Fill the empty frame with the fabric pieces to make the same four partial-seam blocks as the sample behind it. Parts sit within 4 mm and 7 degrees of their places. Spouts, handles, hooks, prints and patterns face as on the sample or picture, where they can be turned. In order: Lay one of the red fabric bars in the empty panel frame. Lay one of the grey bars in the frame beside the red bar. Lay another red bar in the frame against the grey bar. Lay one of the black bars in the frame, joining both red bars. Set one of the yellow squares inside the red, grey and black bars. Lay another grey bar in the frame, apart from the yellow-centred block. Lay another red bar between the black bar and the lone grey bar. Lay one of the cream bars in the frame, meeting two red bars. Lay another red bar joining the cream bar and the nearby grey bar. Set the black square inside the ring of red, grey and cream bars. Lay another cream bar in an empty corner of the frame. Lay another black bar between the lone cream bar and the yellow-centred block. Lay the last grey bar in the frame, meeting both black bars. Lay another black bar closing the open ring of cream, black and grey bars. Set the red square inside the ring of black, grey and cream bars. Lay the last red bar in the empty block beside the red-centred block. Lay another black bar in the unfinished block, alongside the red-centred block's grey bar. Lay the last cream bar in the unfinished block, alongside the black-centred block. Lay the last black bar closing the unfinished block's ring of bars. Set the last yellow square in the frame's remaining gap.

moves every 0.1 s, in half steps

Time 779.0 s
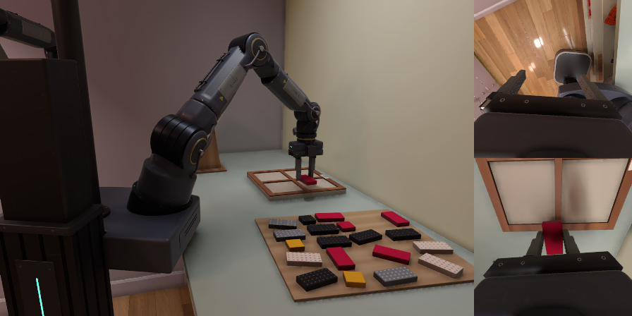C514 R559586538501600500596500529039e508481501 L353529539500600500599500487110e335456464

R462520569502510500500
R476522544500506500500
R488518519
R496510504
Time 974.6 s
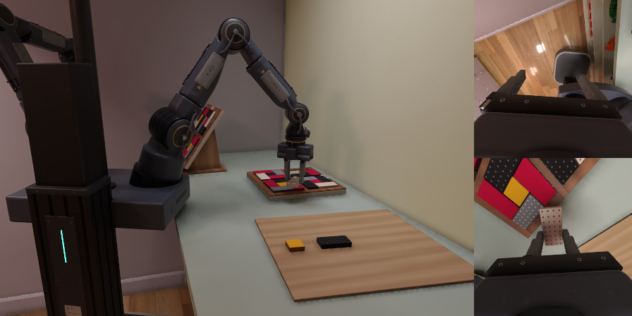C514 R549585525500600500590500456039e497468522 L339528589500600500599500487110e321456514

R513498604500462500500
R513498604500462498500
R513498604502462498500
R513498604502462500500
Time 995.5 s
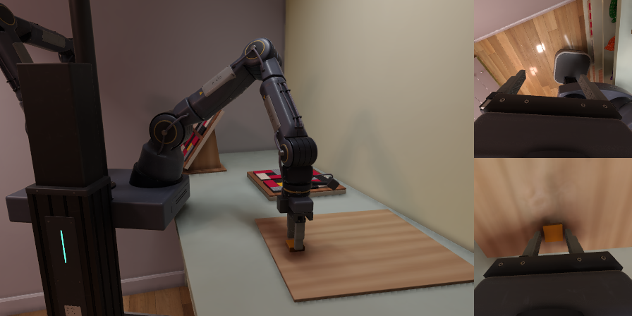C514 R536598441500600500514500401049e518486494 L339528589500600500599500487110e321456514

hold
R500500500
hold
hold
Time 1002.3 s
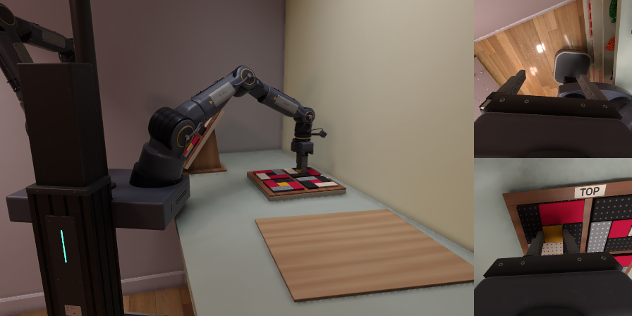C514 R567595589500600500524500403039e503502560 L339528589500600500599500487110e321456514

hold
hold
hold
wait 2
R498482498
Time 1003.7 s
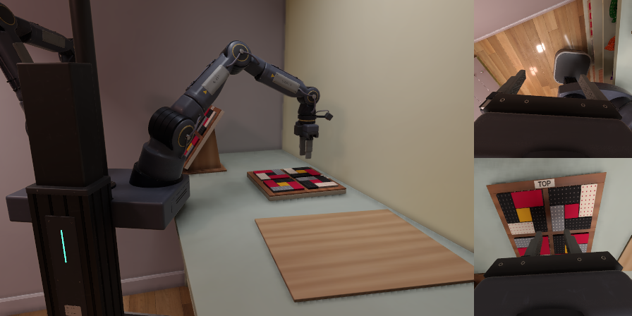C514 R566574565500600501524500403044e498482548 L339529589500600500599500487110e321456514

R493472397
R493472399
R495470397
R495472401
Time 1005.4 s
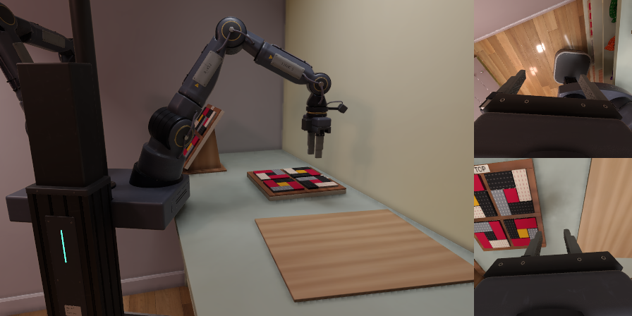C514 R564562521500600500524500403044e495467524 L339528589500600500599500487110e321456514

hold
hold
hold
hold
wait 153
done
